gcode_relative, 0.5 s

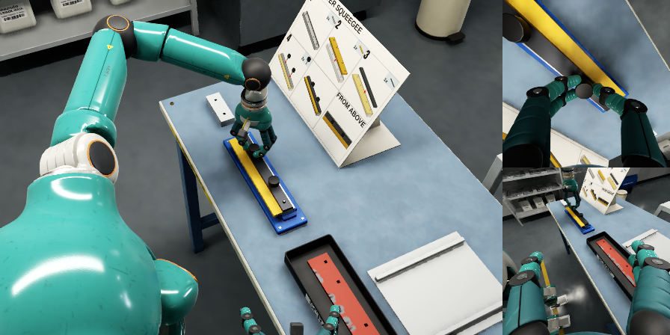R 334 -47 242, 24 86 -45, 96 -26 2, 126, tips 0 -75 146, 12 74 147, -12 74 147. L 391 477 72, -2 -1 -100, -81 59 1, 16, tips 0 16 145, 12 -15 146, -12 -19 145. Base. Camera 178 -421 1120, 14 62 -77, 98 -22 1

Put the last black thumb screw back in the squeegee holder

T2 G91 G1 X-0.5 Y-0.2 Z-1.5 A-0.1 B-1.2 C0.0 S1.5
